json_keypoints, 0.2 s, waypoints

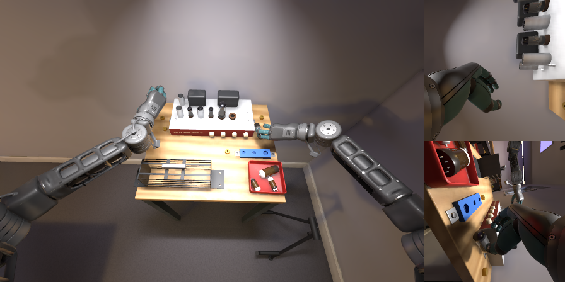R 634 -217 54, 64 35 -69, -25 94 24, 39, tips 16 20 124, 24 74 125, 6 74 125, -10 40 66. L 716 238 169, 83 42 -37, -56 68 -48, 27, tips 14 -26 124, 23 -68 125, 7 -68 125, -10 -40 66. Head 1 59. Camera 228 1 648, 51 1 -86, 2 -100 0
{"right": {"points": [557.2, -258.2, 136.9, 640.9, -244.3, 47.1, 626.4, -189.0, 61.5], "thumb": [15.5, 19.9, 124.2], "index": [24.2, 74.0, 124.9], "middle": [6.2, 73.6, 124.9], "ring": [-9.9, 40.4, 66.1]}, "left": {"points": [616.9, 187.6, 213.1, 703.2, 254.0, 157.4, 729.5, 221.9, 179.8], "thumb": [14.5, -26.0, 123.9], "index": [23.2, -68.3, 124.9], "middle": [6.6, -67.9, 124.9], "ring": [-10.0, -40.5, 66.0]}, "head": [0.016, 1.031]}

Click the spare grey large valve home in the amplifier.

{"right": {"points": [557.5, -258.8, 137.1, 641.1, -244.1, 47.3, 626.1, -189.0, 61.7], "thumb": [15.6, 19.1, 124.2], "middle": [6.2, 73.5, 124.9], "ring": [-10.5, 40.5, 66.3]}, "left": {"points": [616.9, 187.9, 213.0, 703.2, 254.2, 157.3, 729.4, 222.3, 179.6], "thumb": [14.7, -26.3, 124.0], "index": [23.2, -68.0, 124.9], "middle": [6.6, -67.3, 124.9], "ring": [-9.9, -40.2, 65.5]}, "head": [0.014, 1.029]}
